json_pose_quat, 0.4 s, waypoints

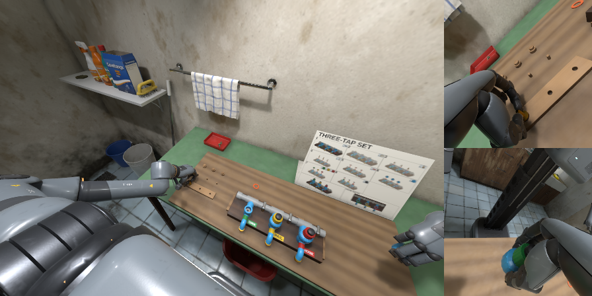R 453 -362 211, 2 1 -100, -77 64 -1, 36, tips 17 20 124, 26 73 125, 6 72 124, -14 43 56. L 423 396 37, 0 0 -100, -99 14 0, 0, tips 17 -33 107, 24 -51 109, 6 -44 68, -13 -41 60. Base. Camera 122 40 702, 63 35 -69, 48 -88 0
{"right": {"position": [0.453, -0.362, 0.211], "rotation": [0.011, -0.426, 0.905, -0.002], "gripper": 0.036, "thumb": [0.017, 0.020, 0.124], "index": [0.026, 0.073, 0.125], "middle": [0.006, 0.072, 0.124], "ring": [-0.014, 0.043, 0.056]}, "left": {"position": [0.423, 0.396, 0.037], "rotation": [0.003, -0.657, 0.754, 0.000], "gripper": 0.000, "thumb": [0.017, -0.033, 0.107], "index": [0.024, -0.051, 0.109], "middle": [0.006, -0.044, 0.068], "ring": [-0.013, -0.041, 0.060]}, "base": [0.000, 0.000, 0.000]}

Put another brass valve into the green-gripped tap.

{"right": {"gripper": 0.021, "thumb": [0.019, 0.039, 0.120], "index": [0.025, 0.061, 0.122], "middle": [0.006, 0.064, 0.122], "ring": [-0.013, 0.043, 0.056]}, "left": {"position": [0.422, 0.396, 0.062], "thumb": [0.018, -0.036, 0.106], "index": [0.024, -0.047, 0.107], "middle": [0.006, -0.045, 0.067], "ring": [-0.013, -0.041, 0.059]}}
